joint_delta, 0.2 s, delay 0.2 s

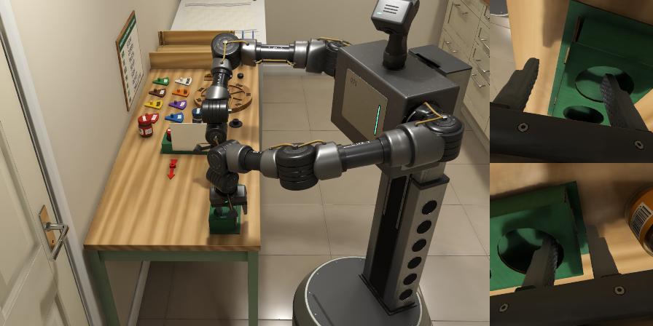R joints 95 31 -122 100 -62 7 -1, 482 -252 35, -14 4 -99, -37 -93 2, 32. L joints 85 -7 -105 57 -66 23 46, 529 -67 53, -23 -27 -93, 92 -38 -12, 68. Torso joints 737. Base. Camera 931 1098 1141, -29 -76 -59, -93 36 -1

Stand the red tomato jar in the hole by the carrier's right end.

R592548519618447430582500 L557517511537472518464500 B500500500
